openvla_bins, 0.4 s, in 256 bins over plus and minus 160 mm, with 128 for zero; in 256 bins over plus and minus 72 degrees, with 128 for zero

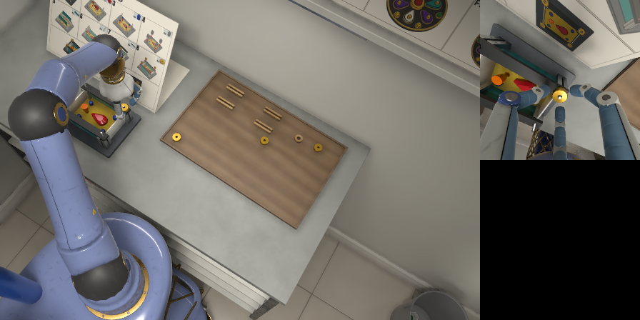R -332 -155 1284, -7 40 91, 88 45 -13, 37, tips 0 -27 147, 23 13 147, -23 13 146. Base. Camera 2079, 7 -40 -91

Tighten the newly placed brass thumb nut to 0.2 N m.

128 128 128 134 95 53 68 128 128 128 128 128 128 128 128 128 128 128 128
